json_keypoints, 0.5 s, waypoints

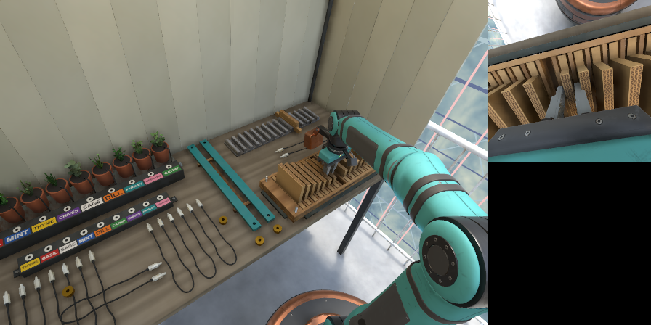R 523 -164 53, 0 0 -100, -23 97 0, 19. Base. Camera -26 397 805, 66 -27 -70, -36 -93 3
{"arm": {"points": [522.7, -164.1, 172.7, 527.0, -183.4, 52.7, 518.0, -145.3, 52.6]}, "base": [0.0, 0.0, 0.000]}

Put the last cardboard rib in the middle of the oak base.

{"arm": {"points": [531.1, -165.2, 216.1, 535.3, -184.4, 96.2, 526.3, -146.3, 96.1]}, "base": [0.1, 0.1, 0.000]}
